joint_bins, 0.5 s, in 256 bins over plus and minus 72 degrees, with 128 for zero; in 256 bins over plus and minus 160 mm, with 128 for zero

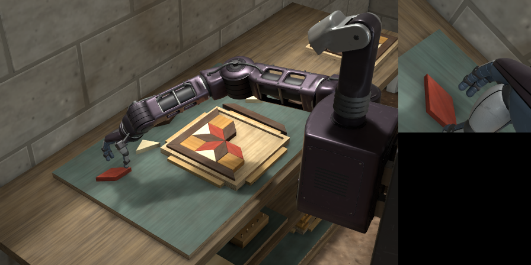R joints 85 12 -106 61 58 -58 74, 662 -38 895, -2 0 -100, 99 -16 -2, 48, tips 13 9 105, 20 70 106, 5 70 105, -8 33 55, -18 33 50. Torso joints 672. Base. Camera -150 959 1924, 39 -70 -60, -88 -48 -1

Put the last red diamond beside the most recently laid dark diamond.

125 119 129 113 129 127 128 152 128 128 128 128 128 128 128 128 128 128 128 128 128 128 128 128 128 128 128
